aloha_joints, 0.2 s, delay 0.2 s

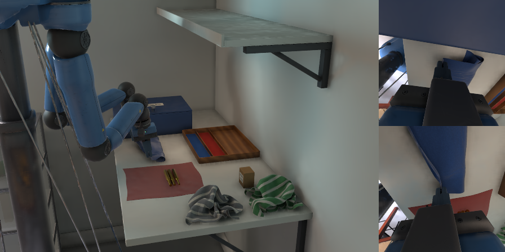R joints -53 6 101 -7 -103 -35, 345 92 36, 14 -1 -99, 99 -7 14, 2. L joints 19 -19 126 2 -102 67, 319 289 35, 9 -1 -100, 99 -8 9, 2. Torso joints 692. Base. Camera 71 -1374 709, 28 90 -35, 95 -30 -1
[0.330, -0.333, 2.198, 0.037, -1.780, 1.172, 0.02, -0.925, 0.102, 1.768, -0.124, -1.795, -0.603, 0.02, 0.692, 0.000, 0.000, 0.000]

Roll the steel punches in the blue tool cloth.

[0.341, -0.359, 2.177, 0.027, -1.748, 1.157, 0.00, -0.965, 0.073, 1.762, -0.152, -1.754, -0.564, 0.05, 0.692, 0.000, 0.000, 0.000]
